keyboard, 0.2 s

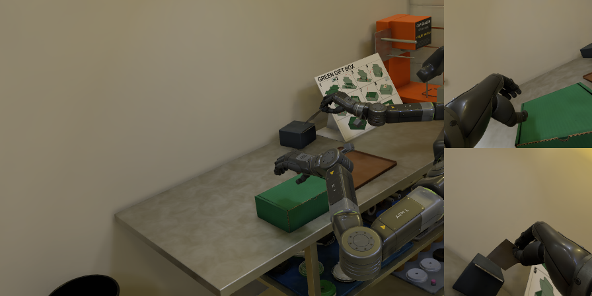R 306 743 2058, -68 44 59, -38 -90 23, 0, tips 15 43 123, 20 54 125, 4 53 125, -12 47 121, -27 50 109. L 110 742 1499, -30 81 51, 61 57 -55, 41, tips 15 -19 124, 21 -75 126, 4 -74 125, -12 -75 122, -28 -77 109. Base. Camera 914, -6 38 92, 99 14 0

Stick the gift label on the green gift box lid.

R> d32 r5 s28 L> x1
